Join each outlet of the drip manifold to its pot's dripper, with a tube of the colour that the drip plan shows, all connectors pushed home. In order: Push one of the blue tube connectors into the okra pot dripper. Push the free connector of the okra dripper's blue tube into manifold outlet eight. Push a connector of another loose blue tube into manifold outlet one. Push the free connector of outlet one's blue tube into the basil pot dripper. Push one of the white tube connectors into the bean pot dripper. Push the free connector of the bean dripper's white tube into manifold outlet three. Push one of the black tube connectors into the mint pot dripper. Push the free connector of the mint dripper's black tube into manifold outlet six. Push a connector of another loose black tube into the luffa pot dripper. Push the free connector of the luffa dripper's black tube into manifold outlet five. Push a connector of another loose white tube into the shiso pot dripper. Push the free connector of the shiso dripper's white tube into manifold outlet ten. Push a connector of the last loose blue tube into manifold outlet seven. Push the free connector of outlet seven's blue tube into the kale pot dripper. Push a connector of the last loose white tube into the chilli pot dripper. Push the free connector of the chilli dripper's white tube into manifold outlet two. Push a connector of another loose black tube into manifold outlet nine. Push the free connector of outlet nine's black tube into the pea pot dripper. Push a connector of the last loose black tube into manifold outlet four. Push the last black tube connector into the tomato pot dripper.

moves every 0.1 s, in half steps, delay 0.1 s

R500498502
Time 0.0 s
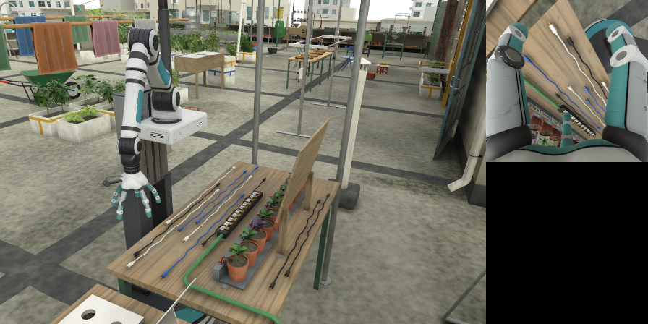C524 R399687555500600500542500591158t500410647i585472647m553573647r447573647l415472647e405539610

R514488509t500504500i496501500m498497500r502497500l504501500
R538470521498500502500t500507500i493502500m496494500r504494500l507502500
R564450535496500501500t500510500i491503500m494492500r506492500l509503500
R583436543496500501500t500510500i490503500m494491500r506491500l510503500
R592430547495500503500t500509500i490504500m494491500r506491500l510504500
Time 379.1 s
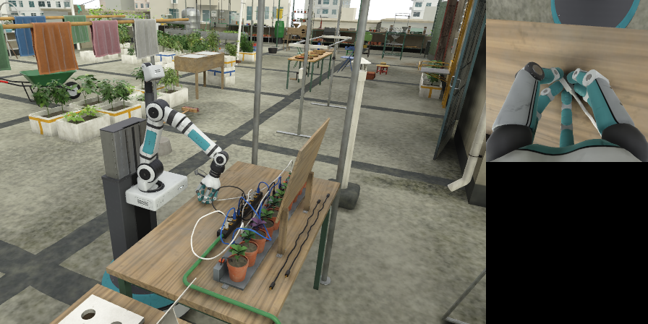C524 R454744668465593490590537525025t500477646i513496647m512515646r488516645l486496646e394630695

hold
R498500500t500505498i491503495m494494497r506495497l508503496
Rt500518490i475509481m485481485r515481485l524508483
Rt500530479i461513462m476468467r524468468l538513464
Rt500533473i457514449m473464454r527464455l544514450
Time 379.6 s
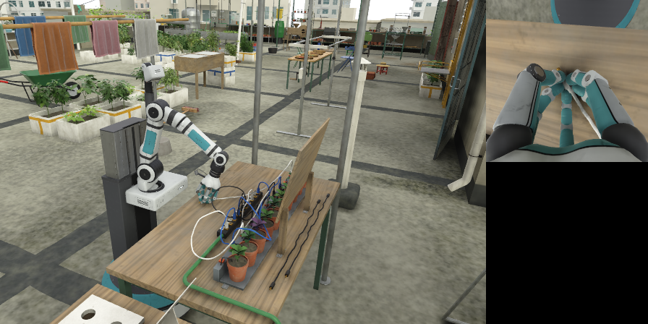C524 R454744668465593490589537525015t500485643i510496645m510512644r490512644l488496645e394630695

R498502500t500526478m474466456r526466457l543515450
R498502500t500521483i458515452m475468460r525468461l542515453
R496492499t500516488i461514458m476472466r523472467l539514459
R496476499t500515489i461513460m477473467r523473468l538514461
R496454499t500516488i460514458m476472466r524473466l539514459
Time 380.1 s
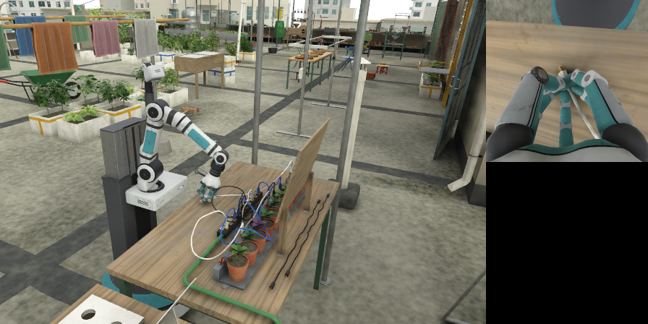C524 R454742668464593490589537525005t500493638i509497645m510507642r490508642l490496645e393630695

R498442500t500516487i460513457m475472465r524472465l539514458
R498458500t500517486i459513455m475472463r525472464l540514456
R498484500t500518485i459514454m475471462r525471463l541514455
Ri458514453m474471461r525471462l541515454
Rt500519484i458514452m474470460r526470461l542515453
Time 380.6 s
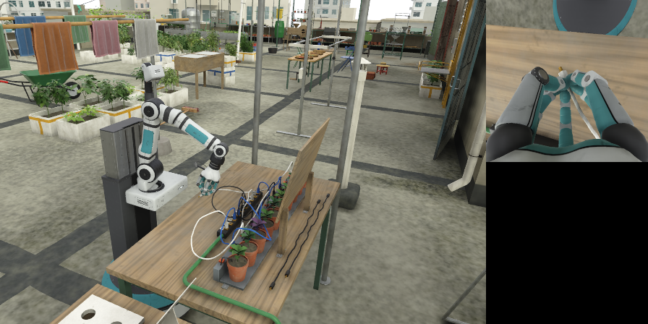C524 R454733668465593490589537525005t500494638i509497645m510507642r490508642l490496645e388629697

Ri457514450m474470458r526470459l542515451
Rt500520483i457514449m473469458r526469458l542515450
R500480498501502496500
R504452501500506490500l542515450
R513424505499514477500m472470457
R527406508496522462500r529472459
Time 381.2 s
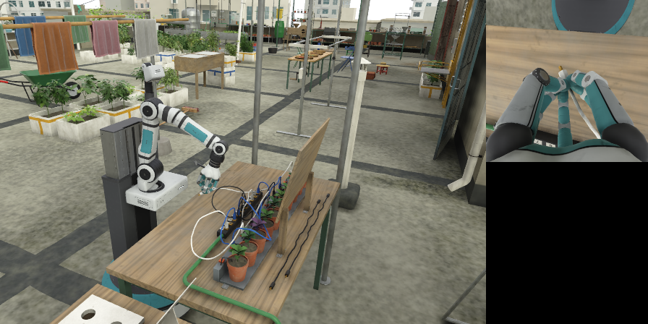C524 R455726668470595491592532522004t500495637i509498645m511506643r488504642l490496644e381628699

R540402513496526454500
R554408516496526452500
R569424522498528452500
R585440525498528452500l542516450
R594464527498526452500
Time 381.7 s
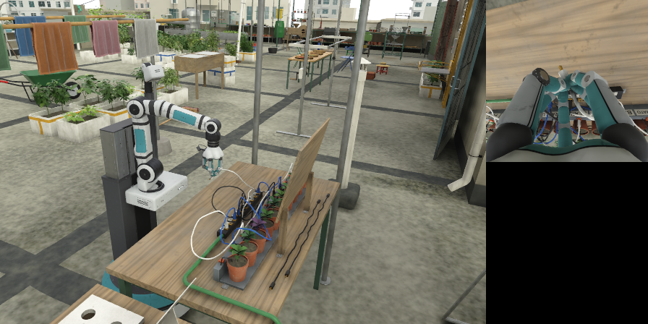C524 R471703673509599490600491498004t500495637i509497645m511506643r488504642l491496644e367628702

R600486528497526450500t500497503i484505490m488492493r513494494l515507490
R599512524497528450500t500510493i467511470m478478475r523480476l532512470
R596536519497528450500t500520482i458514449m472470457r529471457l542516450
R579558512497524456500m472470456
R556570504498520465500
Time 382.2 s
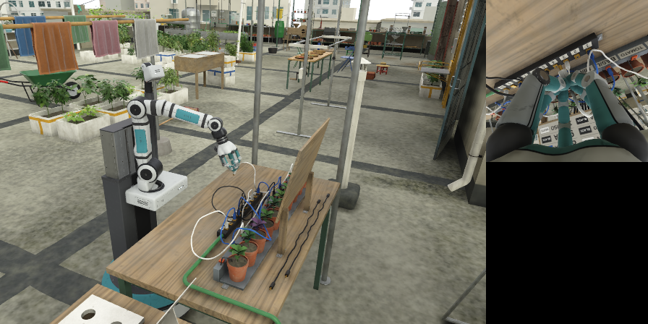C524 R497703679544588481585452476004t500495638i509497645m510506643r488504643l491496645e369628700

R541574499499516469500
R538572494498508479500t500519483
R538566484
R542548477
R547526474
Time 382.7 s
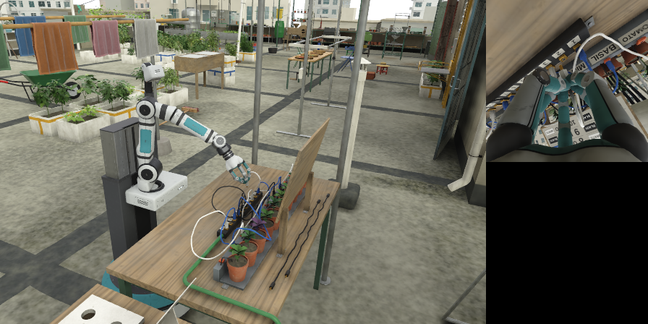C524 R511720679560576474569435468004t500495638i509497645m510506643r488504643l491495645e382628699

R544508477
R533500481
R517496489t500519483i457514449m473469456r530471456
hold
R498496500
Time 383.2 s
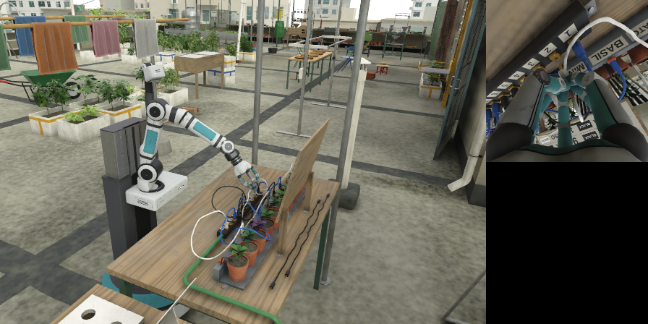C524 R521724674560576474569435468003t500496638i509497645m509507643r488504643l491496645e393630698

Rr530471455
hold
hold
R496506499493504496500
R494512501488508491500
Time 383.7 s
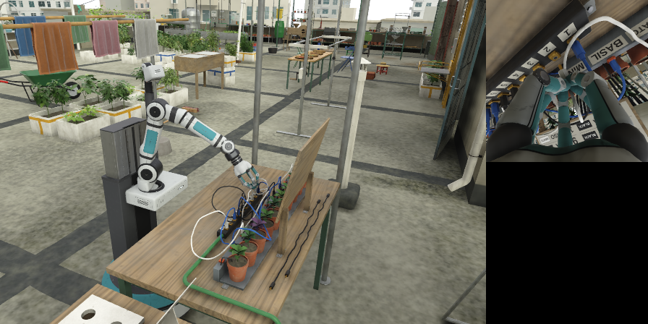C524 R521724673560576473569435468003t500496638i509497645m509507643r488504643l491495645e393630698

R495514505486510489500
R497512503490506492500
R498512500
R498512500
R498514500
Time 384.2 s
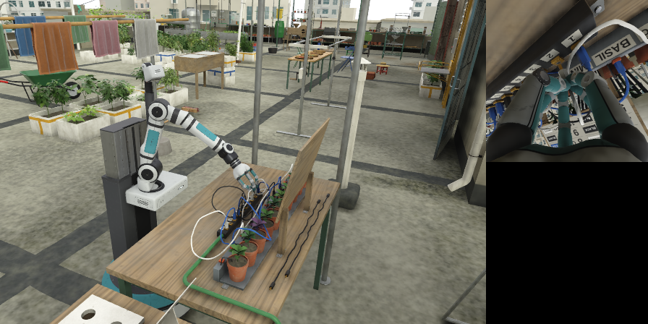C524 R521728674563569464563428471003t500495638i509497645m509507643r488504643l491495645e395630699

R500516498
R500516498
R500516498
Rt500519483m473468456
hold
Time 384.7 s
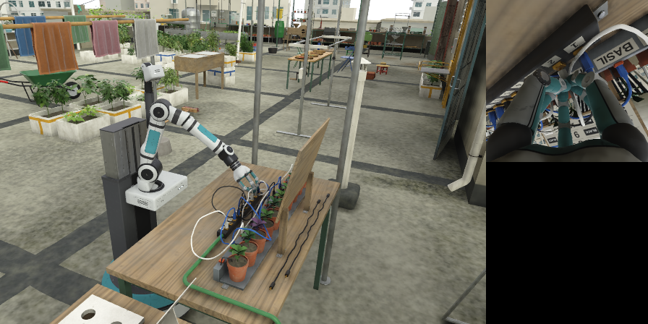C524 R521730674563569464562427471002t500496637i509498645m509507643r488504643l491495645e397630699

hold
R501516496
R503522497
R505528497500500502500
R505534495r530470454
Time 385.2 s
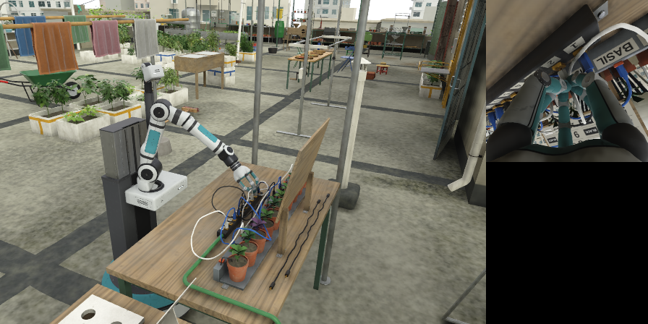C524 R521731674564568464562427471002t500498637i509499644m508508643r488505644l491496645e398630699

R506540493t500516485m473467455l543516450
R508546493t500510491i456512449
Rt500499503m473467454r531469453l543516449
Rt500496507i456512449m473466454l544516449
Rt500500504i453513447m471464452r533466451l547517447
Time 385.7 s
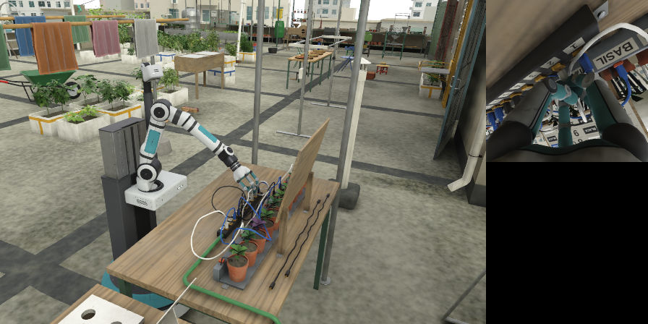C524 R521731674565567463561426472008t500512625i509499644m508508643r488505644l491496645e399631699

Rt500504500i452514447m471463452
Rt500506497i448515447m470463451r534465450l548517446
Rt500506497i444516446m471462449r535464447l555521445
Ri445516443m471461447r536464444l558522443
Rt500503499i446516440m472460446r538463442l559522440
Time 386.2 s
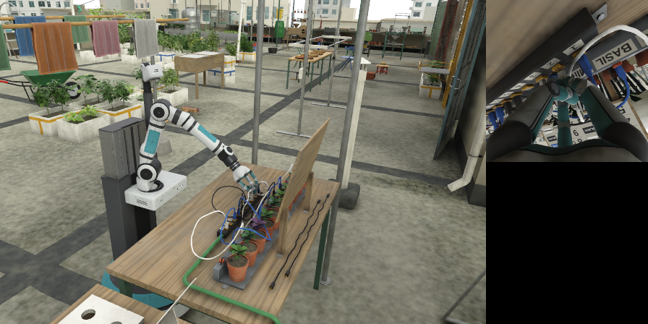C524 R520731675564567463561426472013t500518626i502502648m504509646r485505648l491495650e399631699

R505504497500500500500i448515437m473458444r539462439l559522435
Rt500500501i448514436m473458443r539462438l557523432
R507506495i447516435l555526431
Rm474460443l554527431
Ri446517435m475460443l553527431
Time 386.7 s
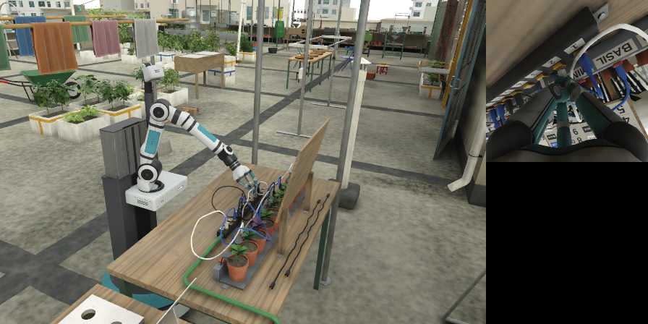C524 R520730675564567462561426473012t500519626i502500648m504507646r484502648l494492651e397631699

Rt500498501i446516439m476461447r539466442l552526436
Rt500494504i451514450m479465457r536469453l547524448
Rt500490509i456512461m483469467r533473464l541522461
Rt500486512i462511470m486475476r526482476l533520472
Rt500482514i470508479m491481484r521489484l525517481
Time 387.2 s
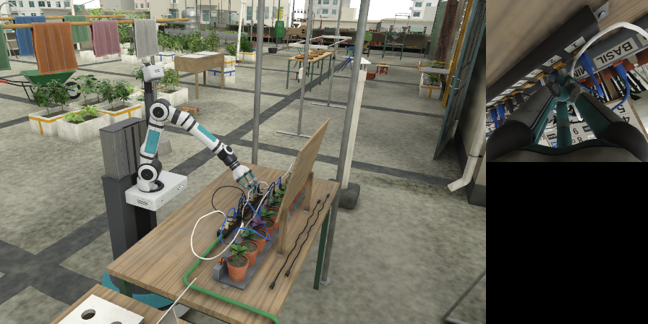C524 R520730674564567462561426473009t500517626i504498649m505506646r487499646l496490650e397630699

Rt500482513i473508482m494484487r517490487l522515484
Rt500475515i486504492m503495494r509500494l507510493
Rt500467516i507498500m513509500r498514500l487504497
Rt500463516i514496497m517515501r492521502l474498499
Rt500471511i514497496m513513502r491521503l478499498
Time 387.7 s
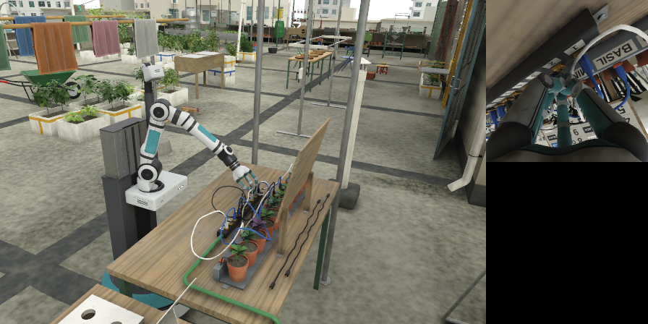C524 R521731675564567462561426473005t500497637i508493651m513509645r487503644l492490648e397630699

Rm506510502r494518503l485500499
Ri508499499m501507501r499511501l495502498
Rm497506501r502503500l499502499
Rt500500501i504500501m496505501r503499500l500501500
Rt500500501i503500500m495503501
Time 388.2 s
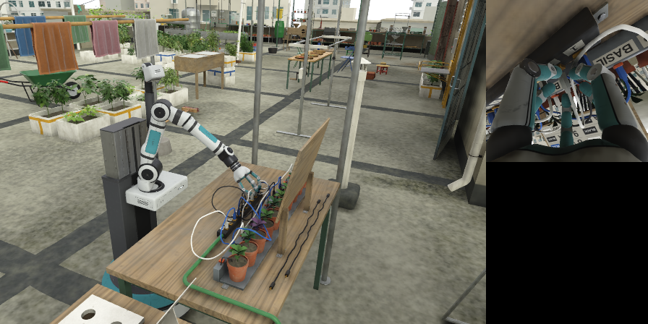C524 R521731674564567463561426473040t500473646i520492646m518522647r482523646l474491647e398631699

Rm496502500r502498500l501501500
Ri502500500m497499500
Rm501498500
Rm502497500
R498498498503500503500t500501500m501497500r501499500l502501500
R499498496508498510500t500503499i494502498m497494497r504496498l506502498
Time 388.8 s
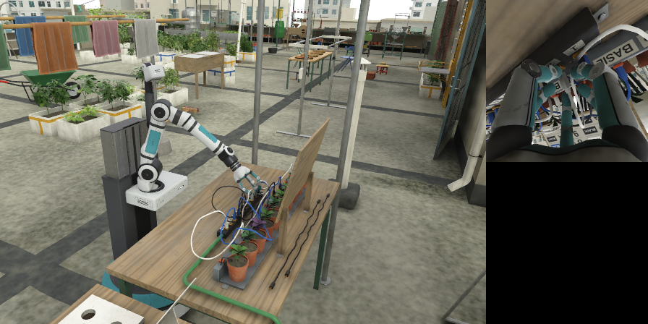C524 R521731674564567463561426473038t500473646i522492646m515523647r484521646l474491647e398631699

R501496494511498515500t500509496i486505494m492487493r509489494l514505494
R503494495513498517500t500515493i479508488m487482488r513483489l521507489
R501494494515498518500t500498502i506499502m502503502r498503502l497499502
R501494494516496518500r494509505l490497505
R504492493516496520500t500490505i515496506m508512507r492512506l487496506
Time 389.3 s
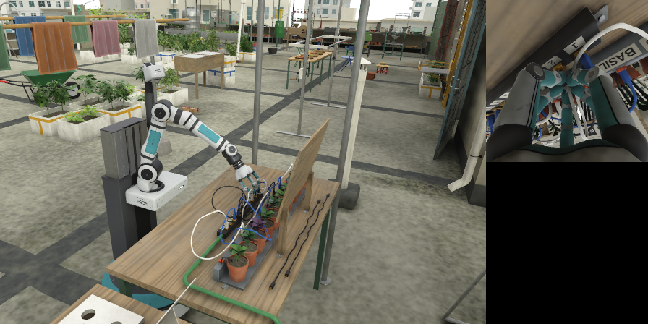C524 R522731673555578471571438467013t500484642i512496642m508510641r491512642l487495642e399631698

R503494497513496515500t500496501i507498502m504506503r496505502l493498502
R500498500507498508500t500499500m501502501l498500501
R496498499i499500500r501499500
Rr501499500l501500500
Rt500504500i497501500m497496500r502497500l504501500
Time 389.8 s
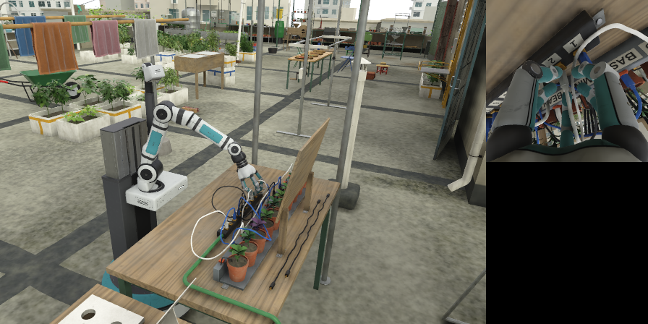C524 R522730673547586479578449463036t500474647i524492647m515521647r485521647l476492647e402632697

Rt500505500i495502500m496495500r503495500l506502500
Rt500505500i495502500r503495500
R498498500t500505500i495502500m496495499r503495500l506502499
Rt500505499i495502499m496495499r504495499l507502499
Rt500505500i494502500m497495500r504495500
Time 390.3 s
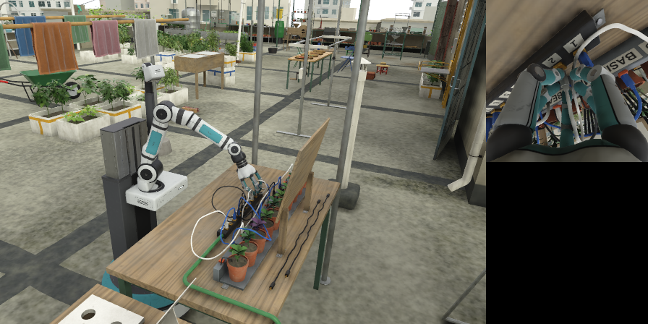C524 R522730673547586479578449463022t500480647i518494647m511515647r488516647l482494647e402632697

Rt500500499i495501500m497496500r504495500l501500500
Rt500498500i495501500m497496500r503496500
Ri494501499m497495499r500500499
Ri494502499m499499499
Rt500508496i489504493m493490493r509489492l512504493
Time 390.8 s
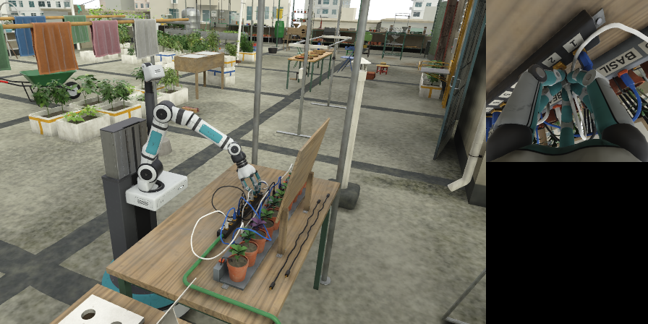C524 R523730673547586479577449463015t500481646i513496647m508511647r491512648l484495647e402632697

Rt500523486i471510475m482474475r521472475l532511476
Rt500534474i459514454m474464454r528461454l545515454
Rt500530476i461514457m475466457r526463456l543515457
Ri461514456m475466456l542515456
Rt500530474i460514453m475465453r526463452l543516453
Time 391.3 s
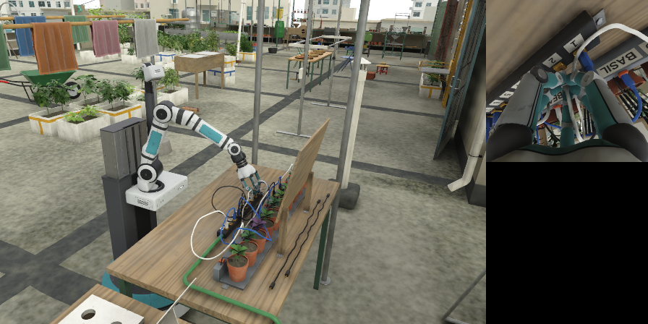C524 R522730673547586479578449463007t500486644i509496645m505507645r494510645l486494646e402632697

R500502500t500531474i459514452m474465452r526462451l544516452
R500512500t500531473i459515451m474464450r526462450l544516450
R500520498t500531473i458515450m474464449r526461449l545516449
R500528498
R502536498
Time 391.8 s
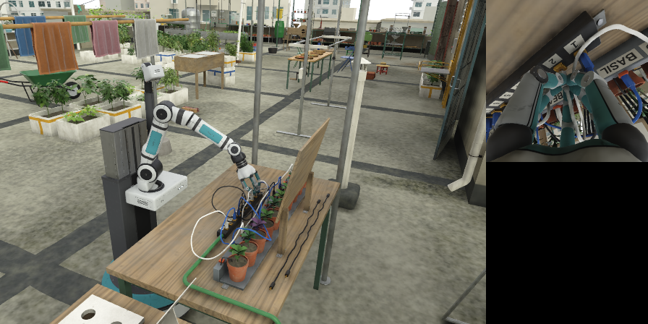C524 R522731673547585479577448463007t500487643i509497645m506508645r495511645l486495646e403632697

R503542497
R503546497
R503542495
R505544495
Rt500529475l545513451
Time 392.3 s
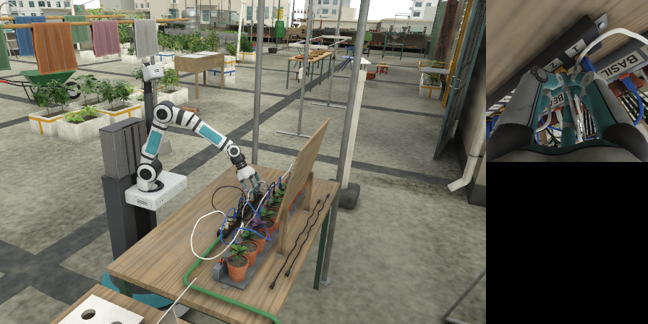C524 R522733673548585478577447464007t500489642i509497644m507508645r497513645l487497645e404632697

hold
hold
R508534493
R510526494t500528476i459513451m472464449r524460450l544512452
R509520496t500520485i468511468m478472466r518468467l535510468
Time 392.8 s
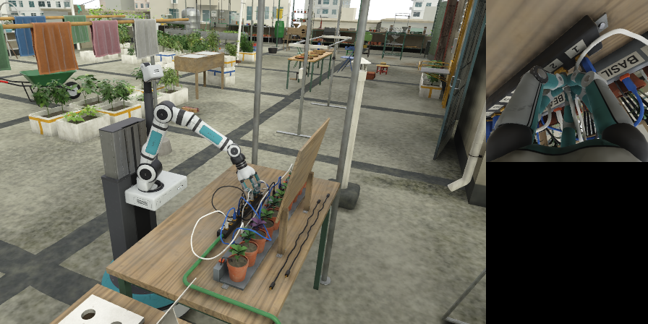C524 R522733673547585478577448463007t500488642i509497644m507507645r498512645l487497645e404632697

R507518495t500501498i492503491m493494490r503490491l511502491
R505514495t500487504i513496501m506512501r490508501l491496501
R503510497t500485505i517495503m508515502r488511502l488495502
R496496499t500484505i519495504m509517503r486512503l486495503
R487474503t500492502m506509502r490507502
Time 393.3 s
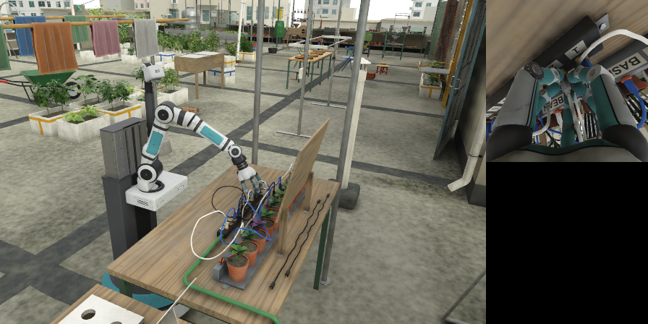C524 R523734673546586479578449463028t500476646i518492645m512517645r490519645l479493645e404633697

R477456509t500499500i511499502m502503501r496501501l495499501
R468446513i507500501m500499500r500498500l501500500
R458436515t500502500i499501500
R453426518i495501500r501499500
R453426518
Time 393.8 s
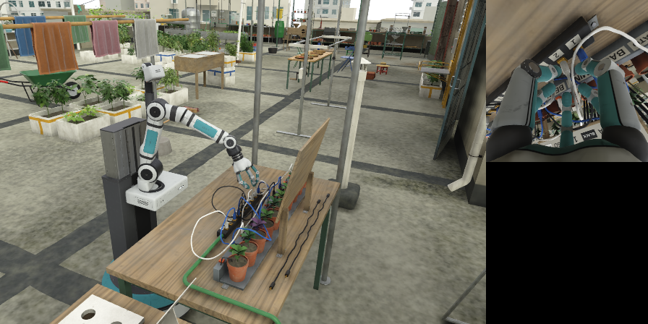C524 R514718677547586479577448463038t500473647i529491647m516522646r484522646l474491646e389629699

R459436518
R475462511
R491486502
hold
R498500498
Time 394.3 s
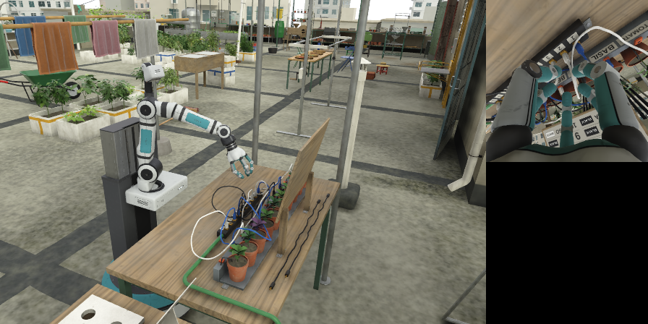C524 R509709680547586479578449463038t500473647i526492647m516522646r484522646l475491646e381628699

hold
R498494498
R498486498e502488500
R498478500e502476500
R496470499e502466500
R496462499e500462500
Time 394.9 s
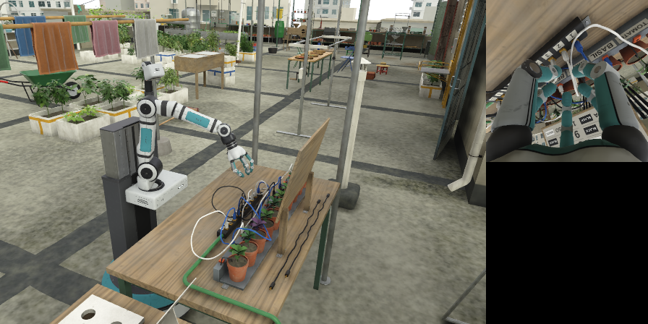C524 R509706679547586479577449463038t500473647i526492647m516522646r484522646l475491646e381626699

R498452498e500458500
R498446498e500458500
R498450500e500458500
R498454500e500458500
R498456500e500458500
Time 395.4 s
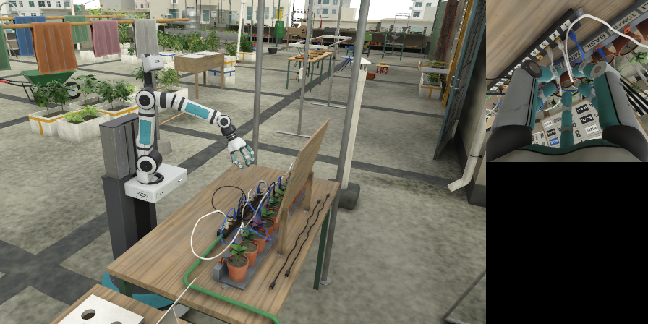C524 R509693680547586479578449463038t500473647i526492647m516522646r484522646l475491646e381612699

R498456498e500458500
R498460498e500458500
R496458499e500458500
R496456499e500458500
R498456500e500458500
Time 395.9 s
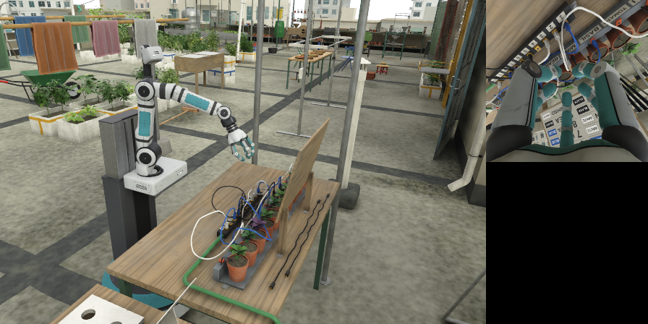C524 R509683679547586479578449463038t500473647i526492647m516522646r484522646l475491646e381603699

R498456498e502458500
R498458498e502458500
R498456500e500458500
R496458499e500458500
R496456499e500458500
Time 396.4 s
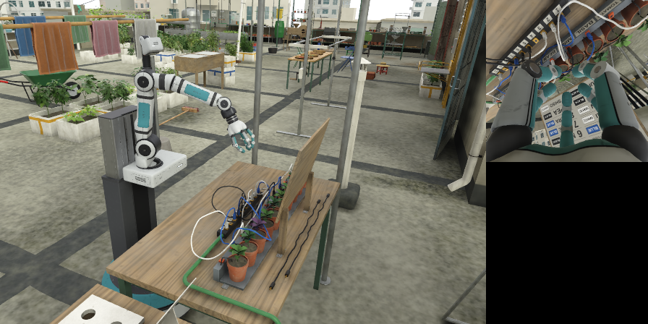C524 R509670680547586479578449463038t500473647i526492647m516522646r484522646l475491646e381589699

R498456498e500458500
R498456498e500458500
R498458498e500458500
R496458499e500458500
R496456499e500458500
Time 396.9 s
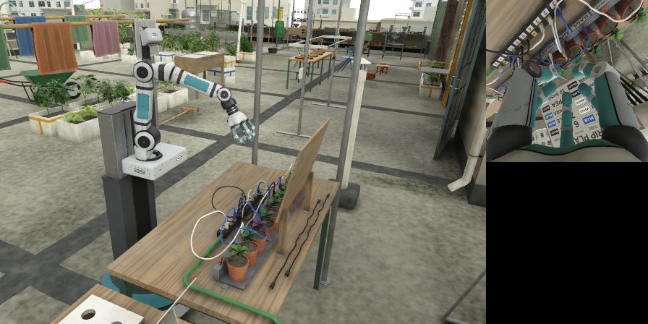C524 R509659679547586479578449463038t500473647i526492647m516522646r484522646l475491646e381578699

R498456500e500458500
R498458498e502458500
R498458498e502458500
R496456499e500458500
R496460499e500458500
